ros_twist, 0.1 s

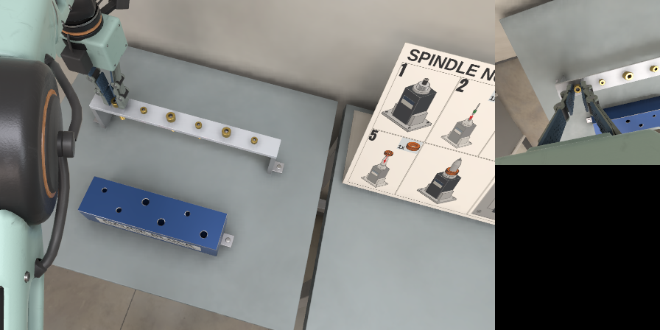R 551 374 109, 0 0 -100, 24 -97 0, 16. Base. Camera 299 -10 703, 39 15 -91, 49 -87 7

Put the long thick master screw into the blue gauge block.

twist: {linear: {x: 0.000, y: -0.001, z: 0.026}, angular: {x: 0.00, y: 0.00, z: 0.00}}
gripper: {position: 0.000}
cmd_vel: {linear: {x: 0.000, y: 0.000}, angular: {z: 0.00}}
